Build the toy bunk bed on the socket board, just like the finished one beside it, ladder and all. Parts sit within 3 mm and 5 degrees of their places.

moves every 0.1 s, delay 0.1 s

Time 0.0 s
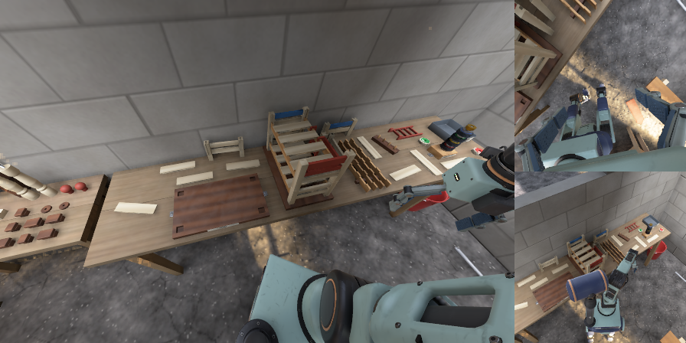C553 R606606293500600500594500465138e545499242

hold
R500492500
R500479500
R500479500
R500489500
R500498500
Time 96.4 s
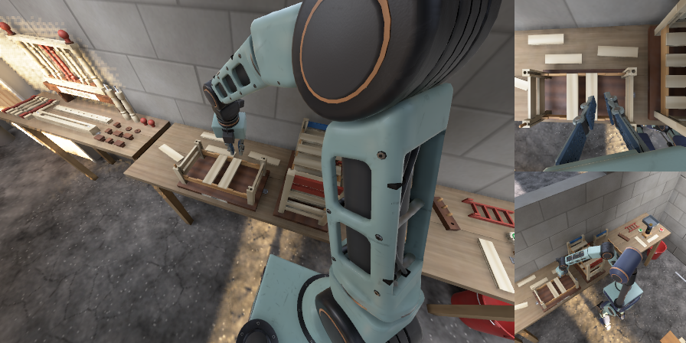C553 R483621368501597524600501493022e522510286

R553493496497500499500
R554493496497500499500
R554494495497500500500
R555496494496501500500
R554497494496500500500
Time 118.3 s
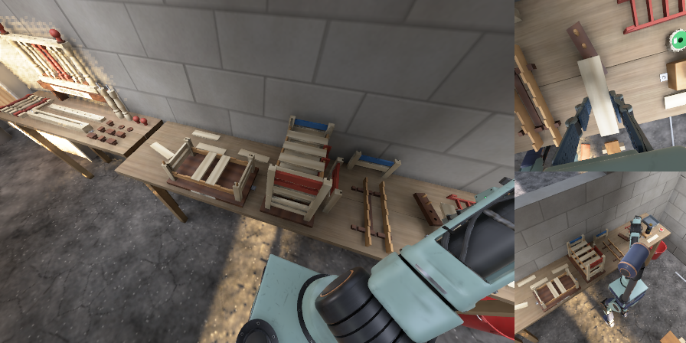C553 R678650307501600500594499467043e605538283

R459479531
R458479529
R457479527500499501500
R456479527
R456479525
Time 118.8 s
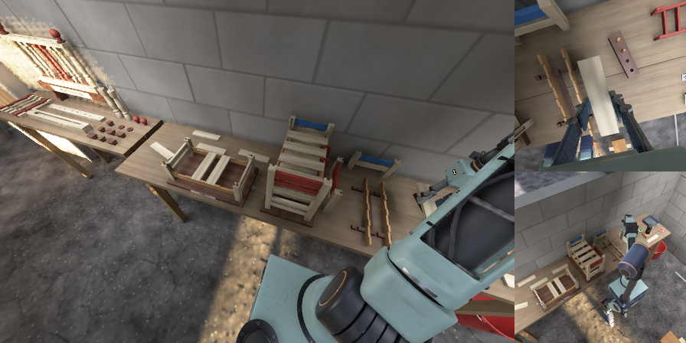C553 R655639323501600500595499467043e589525288

R456479524
R455479523
R455479523
R455479522
R455479522
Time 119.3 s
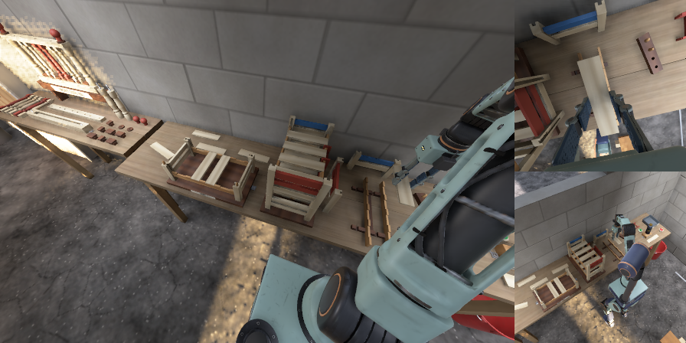C553 R631627336501600500595499467043e573515287

R454479522
R454479521
R454479519
R453479519
R451483519500499501500
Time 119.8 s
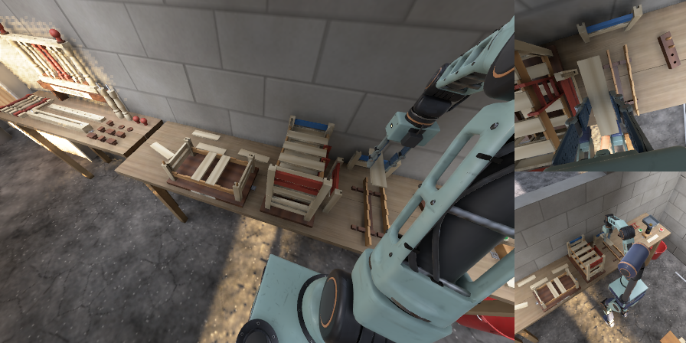C553 R606616347501600500595499467043e559509284

R450488519
R448493518
R447496517
R447499516
R448500514
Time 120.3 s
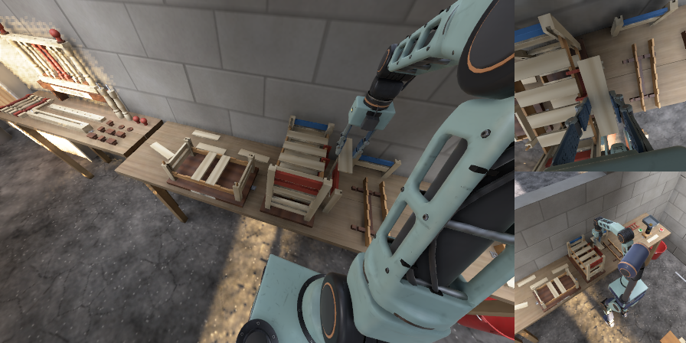C553 R578611357500600500595500468043e550507282

R447500514
R447500514
R446501513
R445501512
R446501512e482505508
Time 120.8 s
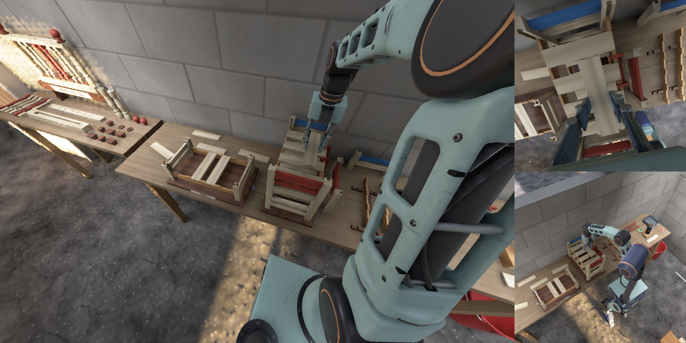C553 R549611365500600500595500468043e542507284

R447503511500499500500
R446504509
R445503506
R445503504
R445504503
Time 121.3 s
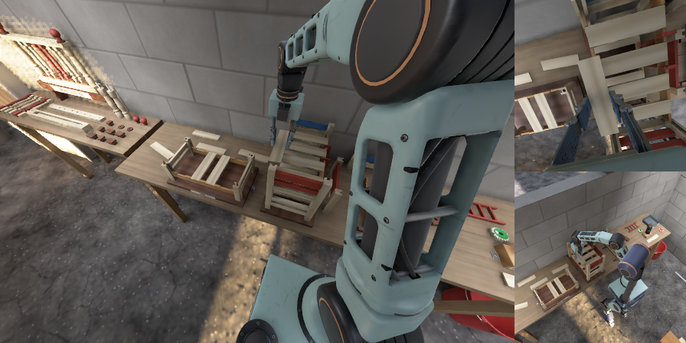C553 R520613370501600500595499469043e533510289

R446510501
R448515500
R451522499
R454528497
R457530497500499501500
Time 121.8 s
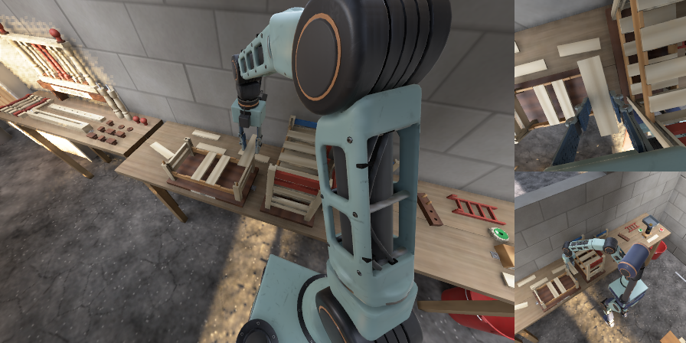C553 R490623370501600500595499469043e519517296

R461528497
R470526497
R479524498
R487521499
R492518499
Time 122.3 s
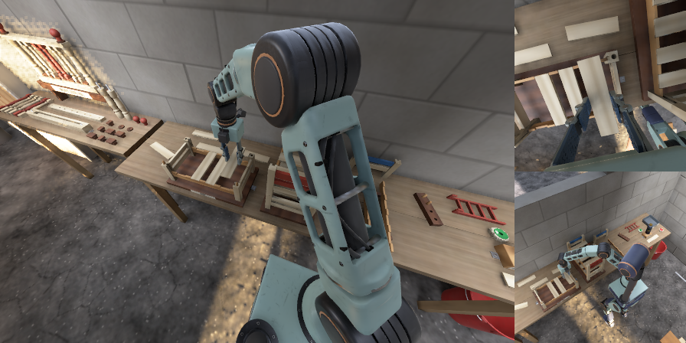C553 R475635369500600500595499470043e512523300

R495517499
R496518499
R497519500
R499519500
R500519500
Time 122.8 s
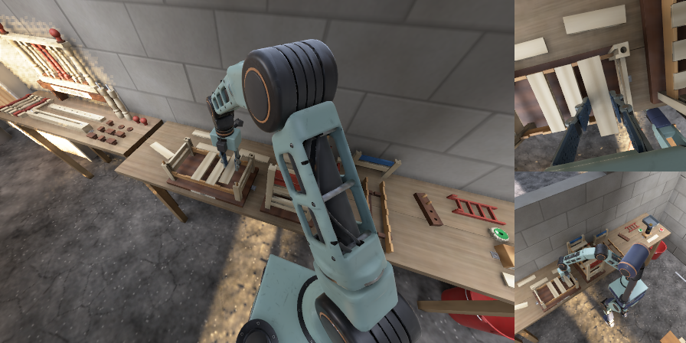C553 R473645368500600500595500470043e509528303

R500518500
R500510501
R500503500
hold
hold
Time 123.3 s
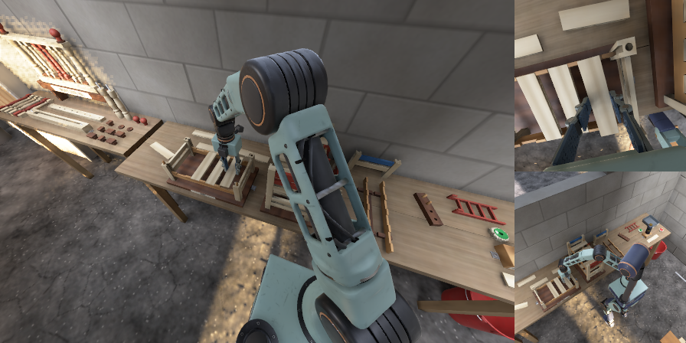C553 R473651368500600500595500470043e507531306

R501504501501502500500
R501510501501503500500
R501512500
R500510500500501500500
R500506500
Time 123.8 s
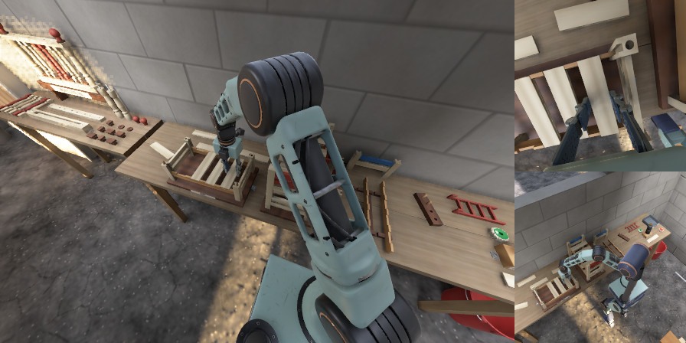C553 R473655369500600501594500467043e507532306

hold
hold
R500500500500500500510
hold
hold
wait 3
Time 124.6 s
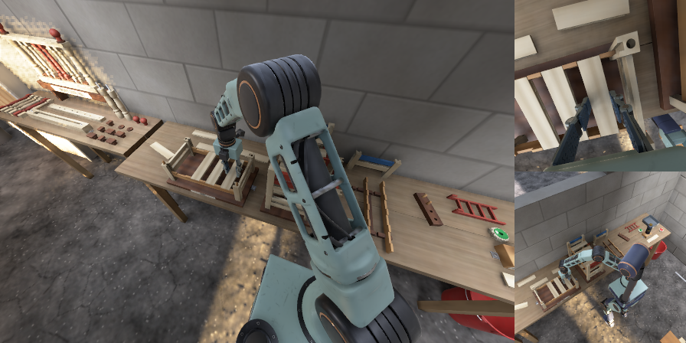C553 R473656369500600500594500467043e506533307

hold
hold
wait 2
R500489500
R501477500500500500469
R504466499
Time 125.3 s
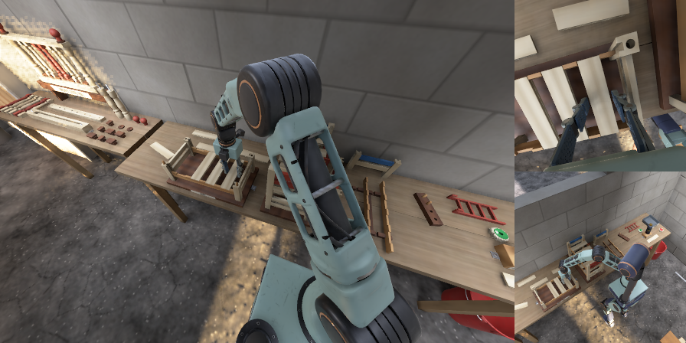C553 R473655368500600500594500467053e507532306

R509461498
R521459497
R533461495
R539464494500501500500
R542465494500502499500
